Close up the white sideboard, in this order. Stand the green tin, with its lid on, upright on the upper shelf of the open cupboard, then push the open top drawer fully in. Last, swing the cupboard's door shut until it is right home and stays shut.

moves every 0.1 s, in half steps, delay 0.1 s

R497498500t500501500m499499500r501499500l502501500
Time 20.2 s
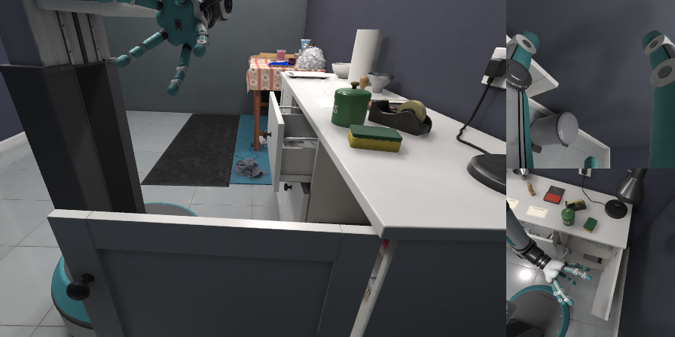C528 R456503375468529410405486529158t500410647i585472647m553573647r447573647l415472647e468384433

Rt500503500m497496501r503496501l505502501
Rt500504501m496495502r509487505l515505505
Rt500505501m496494502r509487504l515505504
Rt500505501m496495501r509487504l515505504
Rt500505501r509487503l515505503
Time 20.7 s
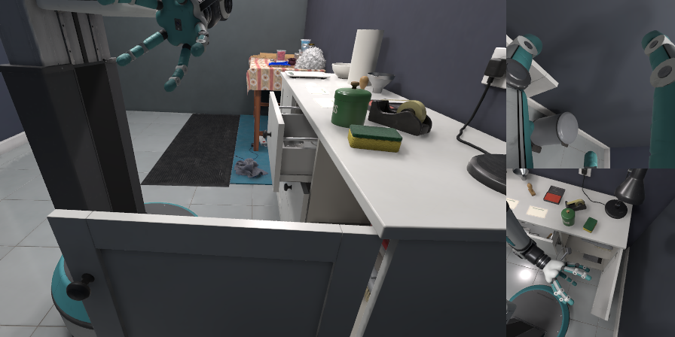C528 R456503375468529410405486529150t500414647i585472647m549568648r454563650l426476650e468384433

R499500499t500505501m497496500r509488502l514504502
Rt500505501m497496500r507491501l511503501
Rt500505500m497496500r504494500l507502500
Rt500505500m497496500r503496499l505502499
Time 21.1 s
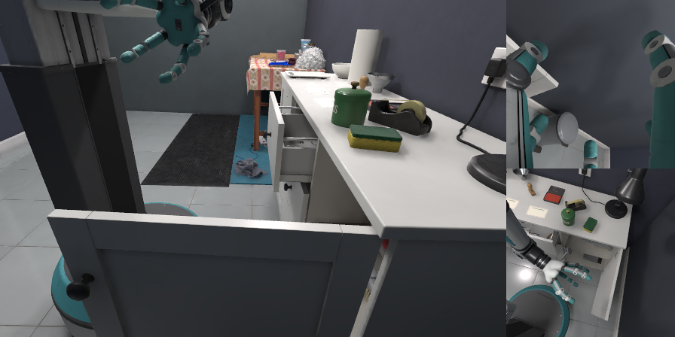C528 R456503375468529410405486529130t500421649i585472647m545563649r464550653l442481653e468384433

Rt500505500m497496500r503497499
Rt500506500m497496500r503497499l504501499
Rt500506500m497496500r503496499l504501499
Rt500507499m497496500r502496499l504501499
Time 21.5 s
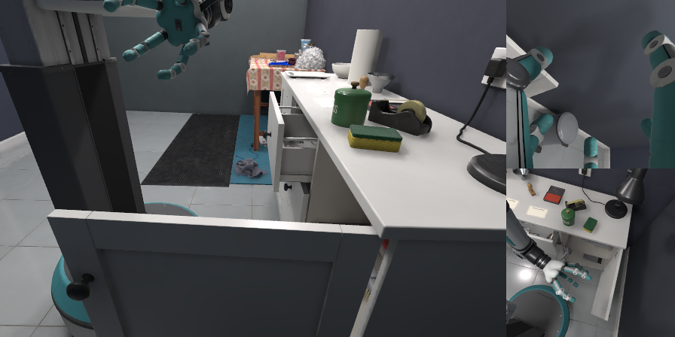C528 R456503375468529410405486529118t500427649i585472647m542558649r468545652l447483652e468384433

Rt500507499m498496499r502496499l504501499
R496498499t500507498m498497499r502497498l504501498
R494498497m498497499r502497498l504501498
Rt500503499m497497499r502497498l504502498
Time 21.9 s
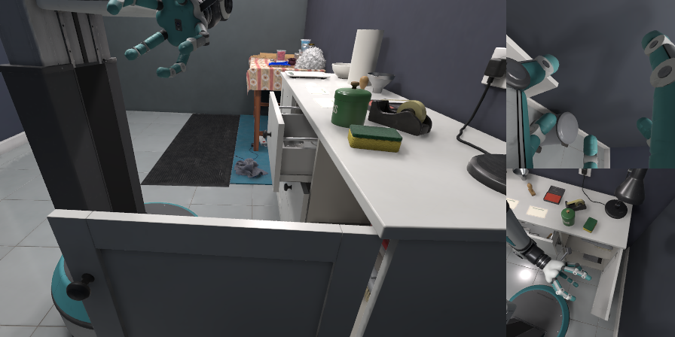C528 R456503375468529410405486529104t500436648i585472647m539553648r470541650l452484651e468384433

Rm498497499r503497498l504502498
Rr503496498l504502498
Rl504501498
R497498500500502497500
R501498501498506493500r501499499
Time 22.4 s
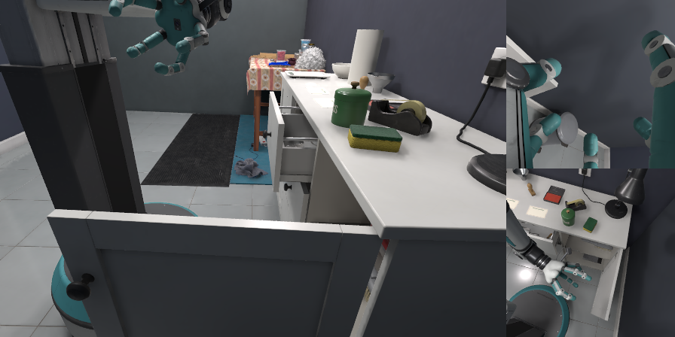C528 R456503375468529410405486529095t500439647i585472647m536550647r474536647l458486647e467384433

R506500503494512489500
R507500504491520483500
R510500507492526479500
R512502508491526478500
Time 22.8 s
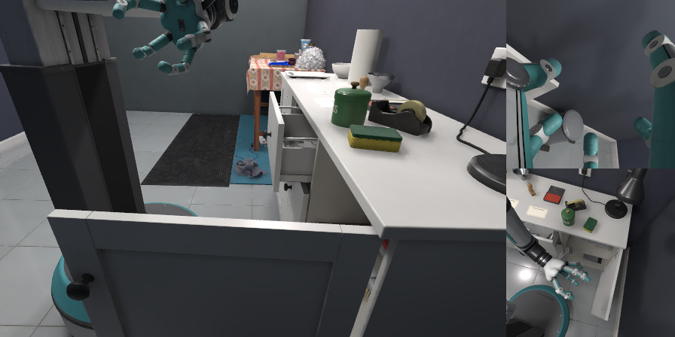C528 R457503375462528412408495538094t500439647i585472647m536550647r475535646l459487647e468384433

R512504511489528476500
R512504514489528476500
R513504515491528478500
R513506515491530478500
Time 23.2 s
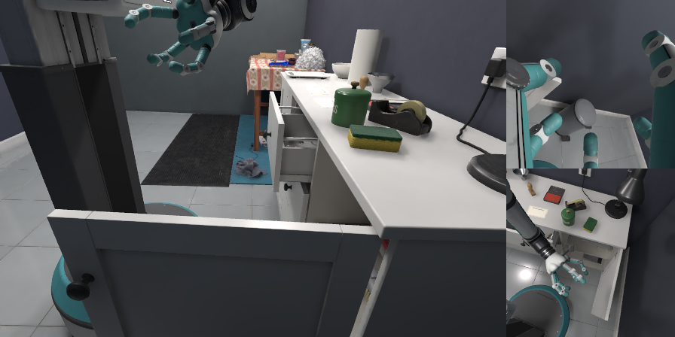C528 R460504378449529419419515556094t500439647i585472647m536550647r475535646l459487647e470386434

R512506516491530478500
R512506516491530478500
R514506518491530478500
R514508518492530479500
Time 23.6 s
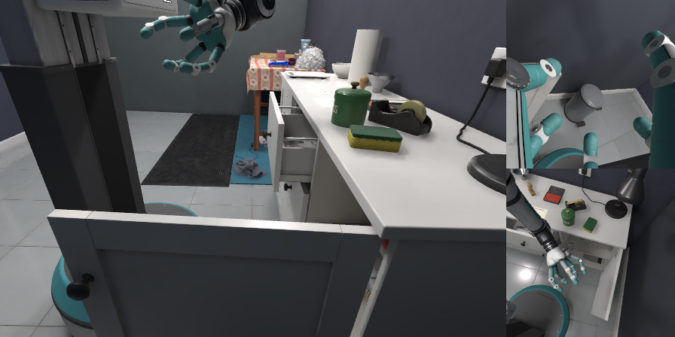C528 R463506382437533430437532571094t500439647i585472647m536550647r475535646l459487647e471388433

R514508518492530479500
R514506518492530479500
R515506516492532479500
R513506515492532479500
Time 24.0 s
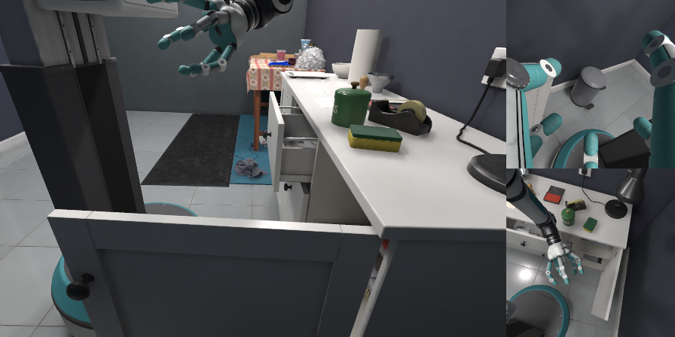C528 R466508387428540443461546580094t500439647i585472647m536550647r475535646l459487647e472389432

R513506515492532479500
R516506515491532481500
R516506515491532481500
R516504515491532481500
